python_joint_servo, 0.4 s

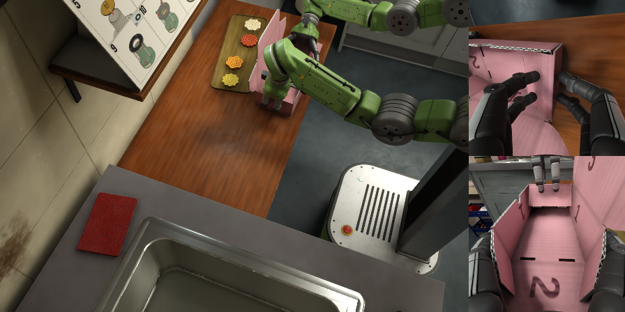R joints 16 9 30 41 115 -129 31, 514 -85 850, -1 95 -31, 100 2 0, 126, tips 19 -71 148, 18 70 146, -18 67 146, -18 -66 146. L joints -4 -12 63 59 66 -130 -36, 518 89 883, 7 -32 -95, 6 95 -31, 24, tips 18 23 146, 18 -18 145, -18 -23 146, -18 23 147. Torso joints 705. Base. Camera 342 874 1831, 19 -49 -85, -93 -37 0
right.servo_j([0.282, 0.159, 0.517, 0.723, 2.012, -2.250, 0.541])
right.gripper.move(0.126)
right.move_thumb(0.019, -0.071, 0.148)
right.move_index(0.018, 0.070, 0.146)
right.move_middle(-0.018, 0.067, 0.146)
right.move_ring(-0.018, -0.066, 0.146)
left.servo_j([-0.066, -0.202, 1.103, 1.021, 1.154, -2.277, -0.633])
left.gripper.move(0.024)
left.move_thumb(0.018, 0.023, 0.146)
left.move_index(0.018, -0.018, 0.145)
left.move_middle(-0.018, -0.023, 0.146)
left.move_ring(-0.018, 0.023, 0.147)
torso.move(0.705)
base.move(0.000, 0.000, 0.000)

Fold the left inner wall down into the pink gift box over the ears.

right.servo_j([0.281, 0.157, 0.519, 0.725, 2.009, -2.249, 0.544])
right.gripper.move(0.111)
right.move_thumb(0.019, -0.069, 0.148)
right.move_index(0.018, 0.066, 0.147)
right.move_middle(-0.018, 0.062, 0.147)
right.move_ring(-0.018, -0.061, 0.148)
left.servo_j([-0.257, -0.164, 1.049, 1.027, 0.808, -2.273, -0.529])
left.gripper.move(0.035)
left.move_index(0.018, -0.030, 0.148)
left.move_middle(-0.018, -0.023, 0.147)
left.move_ring(-0.018, 0.023, 0.146)
